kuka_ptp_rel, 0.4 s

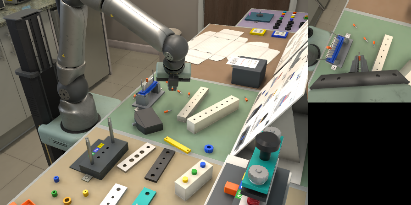R joints -3 10 -1 111 27 77 57, 413 107 80, -26 43 -87, 90 43 -6, 6. Torso joints 352. Camera 824 -751 623, -42 73 -54, 88 46 -6

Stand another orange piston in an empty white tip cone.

PTP_REL {A1 -6.13, A2 -7.01, A3 2.61, A4 2.25, A5 -13.55, A6 -4.27, A7 18.98}
GRIP(0.1)
